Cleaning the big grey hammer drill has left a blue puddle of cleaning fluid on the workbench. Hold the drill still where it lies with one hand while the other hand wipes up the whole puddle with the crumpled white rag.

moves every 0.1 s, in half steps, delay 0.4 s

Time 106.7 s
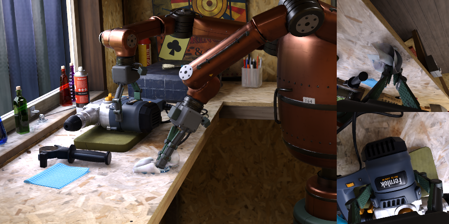C515 R462623721501600502455502411121e513550790 L491638638449584481536500407004e589530625

L491502516
L490502509
L494502500
L499502491
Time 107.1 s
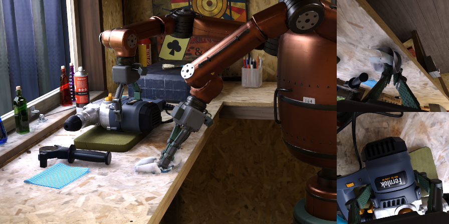C515 R462623721501600502455502411121e513550790 L493638640449584480536500407004e590528626

L503502488
L503492486
L503474488500498500500
L499450487499496502500
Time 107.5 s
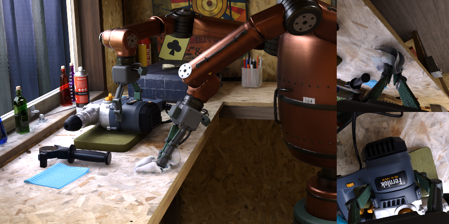C515 R462623721501600502455502411121e513550790 L491638642449584480536500407004e588529627

L495424485499492502500e519462501
L488410471499490502500
L477400450499490502500
L464416423499490502500
